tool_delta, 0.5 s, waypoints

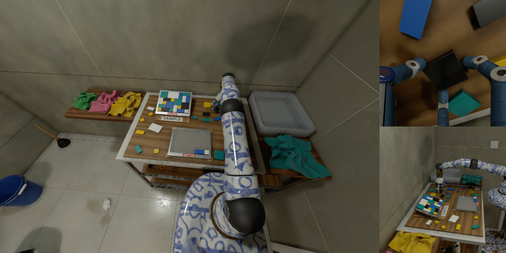R 225 676 673, 0 100 1, -42 -1 91, 63, tips 0 -37 147, 36 21 147, -33 21 147. Base. Head 6 53. Camera 703, 0 80 60, 100 0 0

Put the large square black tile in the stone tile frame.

R499500503501499500482t500509498i489494497m509493497 B500500500
